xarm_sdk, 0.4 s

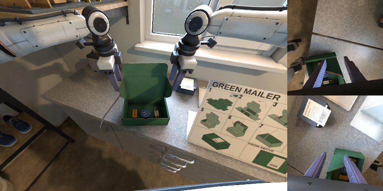R 517 -182 184, 13 3 -99, -99 6 -13, 58. L 535 86 183, 12 -5 -99, 99 -7 12, 58. Base. Head -5 47. Camera 148 -7 503, 68 -6 -73, -8 -100 0
right.set_servo_cartesian([517.1, -181.8, 184.1, -172.8, 2.4, -93.2])
right.set_gripper_position(384)
left.set_servo_cartesian([535.2, 86.2, 182.9, 173.1, 2.5, 85.9])
left.set_gripper_position(387)
base.move(0.0, 0.0, 0.0)
head.move(-4.7, 47.0)

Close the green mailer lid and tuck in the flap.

right.set_servo_cartesian([516.5, -142.6, 183.0, -172.9, 9.0, -92.8])
right.set_gripper_position(318)
left.set_servo_cartesian([529.3, 47.8, 182.4, 173.0, 9.3, 85.0])
left.set_gripper_position(321)
base.move(0.1, 0.0, 0.0)
